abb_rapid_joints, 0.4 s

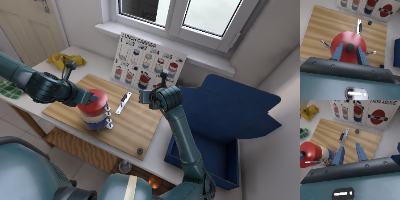R joints 32 40 -15 126 -128 90 23, 487 -201 948, 62 34 -71, 37 -92 -12, 36. L joints 115 24 -110 128 -120 70 99, 429 23 944, 62 -15 -77, -23 -97 0, 40. Torso joints 315. Base. Camera 74 -215 1387, 67 -1 -74, 15 -98 14
T_ROB_R: MoveAbsJ [32.1,39.9,-14.7,126.2,-127.9,90.3,23.4], vmax, fine, tool0;
T_ROB_R: g_MoveTo 35.5;
T_ROB_L: MoveAbsJ [115.0,23.6,-110.2,127.7,-119.6,70.2,99.5], vmax, fine, tool0;
T_ROB_L: g_MoveTo 40.0;
Set_torso [315.2];
Set_base [0.0,0.0,0.0];

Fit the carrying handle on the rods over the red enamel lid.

T_ROB_R: MoveAbsJ [31.8,29.4,-23.3,120.3,-143.2,88.5,37.9], vmax, fine, tool0;
T_ROB_L: MoveAbsJ [120.7,34.7,-107.9,129.7,-112.8,67.0,86.8], vmax, fine, tool0;
